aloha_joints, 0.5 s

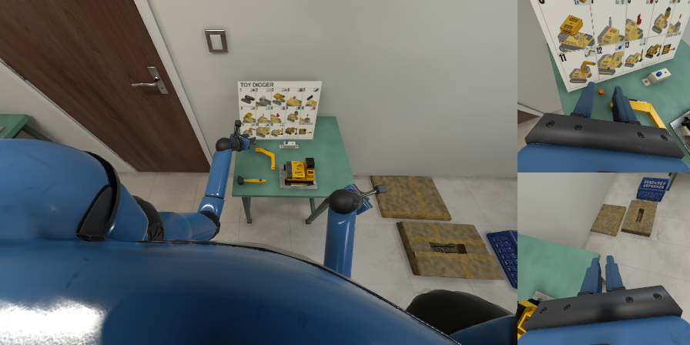R joints -10 -12 132 -41 -90 -131, 439 -301 161, 49 -58 -65, -76 -64 0, 13. L joints 8 9 93 25 -52 150, 662 226 89, 79 -22 -57, -26 -96 0, 34. Torso joints 657. Base. Camera 93 18 786, 48 13 -87, 27 -96 0
[0.144, 0.153, 1.626, 0.429, -0.908, 2.625, 0.36, -0.178, -0.213, 2.306, -0.724, -1.563, -2.292, 0.14, 0.657, 0.000, 0.000, 0.000]

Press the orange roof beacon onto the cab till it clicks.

[0.144, 0.155, 1.630, 0.427, -0.913, 2.628, 0.36, -0.178, -0.211, 2.311, -0.724, -1.568, -2.297, 0.14, 0.632, 0.000, 0.000, 0.000]
